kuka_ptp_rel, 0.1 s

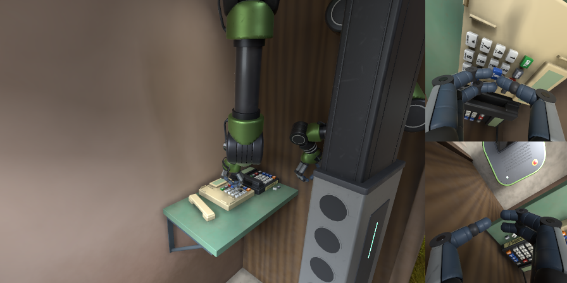R joints -19 -42 119 -31 -104 -50, 153 -254 929, 0 0 -100, 36 93 0, 14, tips 0 -16 130, 12 15 131, -12 14 130. L joints -44 0 78 -36 -60 -95, 411 -42 859, 2 -17 -99, 92 40 -5, 1, tips 0 9 129, 12 -14 131, -12 -5 128. Torso joints 826. Base. Camera -318 615 1392, 77 -56 -30, -59 -81 0

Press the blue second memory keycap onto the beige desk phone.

R: PTP_REL {A1 -0.06, A2 0.00, A3 0.00, A4 0.02, A5 -0.04, A6 0.06}
R: GRIP(14.2)
L: PTP_REL {A1 -0.96, A2 1.37, A3 -2.03, A4 -0.39, A5 -0.04, A6 1.30}
L: GRIP(0.0)
